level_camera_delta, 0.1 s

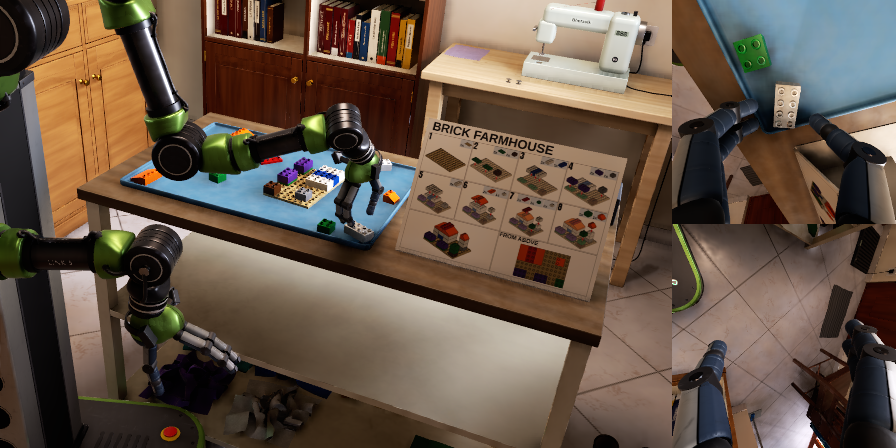R -181 816 915, 51 86 -5, 85 -52 -8, 126, tips 0 -75 146, 12 74 147, -12 74 147. L 104 754 1401, 0 100 0, 71 0 70, 56, tips 0 37 146, 12 -36 147, -12 -36 146. Base. Camera 817, 3 49 87, 100 -7 0

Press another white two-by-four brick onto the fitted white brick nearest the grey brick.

R500500500i500500500m500500500 L501502499500500500499t500499499i500500500m500499500 B500500500
